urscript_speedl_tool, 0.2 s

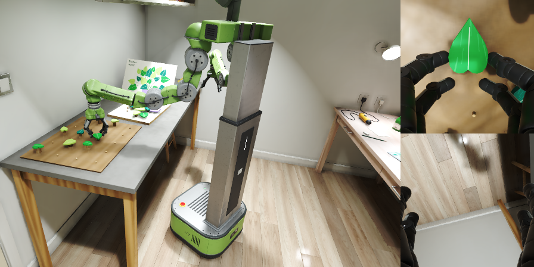R 147 578 1944, 0 100 0, -90 0 43, 126, tips 18 -74 147, 18 74 147, -18 74 147, -18 -74 147. L -497 670 1209, 0 100 0, -88 0 -48, 42, tips 18 30 146, 18 -28 146, -18 -23 146, -18 24 146. Base. Camera 714, 5 45 89, 100 -10 0

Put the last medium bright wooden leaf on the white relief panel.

speedl(in_tool([0.000, 0.000, 0.000, 0.00, 0.00, 0.00]), a=5) # right
rq_move(0) # right
set_thumb([0.000, 0.000, 0.000]) # right
set_index([0.000, 0.000, 0.000]) # right
set_middle([0.000, 0.000, 0.000]) # right
set_ring([0.000, 0.000, 0.000]) # right
speedl(in_tool([-0.020, -0.018, -0.107, 0.00, 0.00, 0.08]), a=5) # left
rq_move(200) # left
set_thumb([0.000, 0.000, 0.000]) # left
set_index([0.000, 0.000, 0.000]) # left
set_middle([0.000, 0.000, 0.000]) # left
set_ring([0.000, 0.000, 0.000]) # left
set_base([0.000, 0.000, 0.00])
